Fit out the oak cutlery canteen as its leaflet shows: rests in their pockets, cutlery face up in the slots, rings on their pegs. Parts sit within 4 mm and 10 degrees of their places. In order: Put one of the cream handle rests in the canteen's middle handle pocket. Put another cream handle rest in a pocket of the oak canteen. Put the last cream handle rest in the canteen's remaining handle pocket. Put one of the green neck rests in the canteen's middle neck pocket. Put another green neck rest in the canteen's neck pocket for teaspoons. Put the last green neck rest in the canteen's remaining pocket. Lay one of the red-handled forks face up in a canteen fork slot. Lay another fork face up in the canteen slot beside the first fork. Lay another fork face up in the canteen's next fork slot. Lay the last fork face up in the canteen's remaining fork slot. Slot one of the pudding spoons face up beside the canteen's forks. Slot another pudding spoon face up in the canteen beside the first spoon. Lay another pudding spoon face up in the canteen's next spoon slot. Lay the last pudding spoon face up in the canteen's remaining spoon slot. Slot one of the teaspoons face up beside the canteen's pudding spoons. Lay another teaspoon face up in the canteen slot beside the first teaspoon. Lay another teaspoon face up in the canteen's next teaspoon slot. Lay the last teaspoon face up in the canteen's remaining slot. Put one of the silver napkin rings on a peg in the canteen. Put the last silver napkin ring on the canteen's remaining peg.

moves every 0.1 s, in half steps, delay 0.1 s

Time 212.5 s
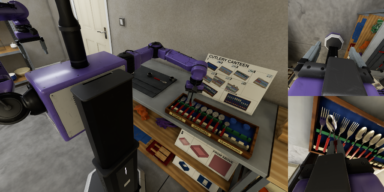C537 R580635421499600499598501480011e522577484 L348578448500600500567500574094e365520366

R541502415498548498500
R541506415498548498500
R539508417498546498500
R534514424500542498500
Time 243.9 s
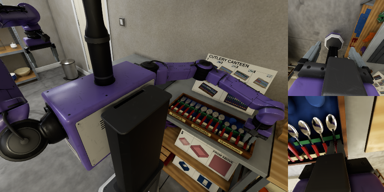C537 R636648357500600500575500434025e580579417 L378578421500600500567500574094e395520339

hold
R502492498
R502478498
R498460504
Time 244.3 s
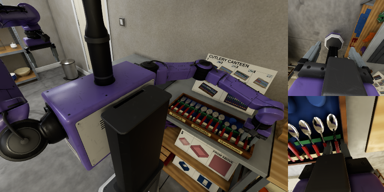C537 R636648357499600500575501434029e580579417 L378578421500600500567500574094e395520339

R488448517498500500500
R471448545498502500500
R448462578
R433476604500502500500
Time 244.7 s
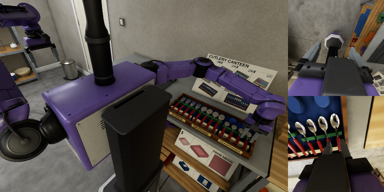C537 R635642358499600500575500434030e578576422 L378578421500600500567500574094e395520339

R422488617
R420496619500502502500
R418500619500502502500
R418502619502504502500e402512603
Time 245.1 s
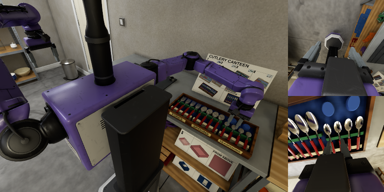C537 R622638378500600499574499433030e568576442 L378578422500600500567500574094e395520339

R418502619e395510594
R420500619e390502582
R420500619500502502500
R420500619
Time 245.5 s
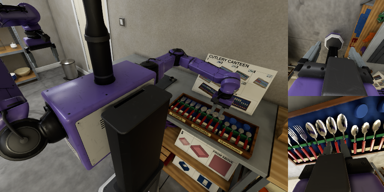C537 R608638398500600499573499432030e550579459 L378578421500600500567500574094e395520339

R420500619500502502500
R420500619502502502500
R420500621502504502500e364492529
R420500619e363490519
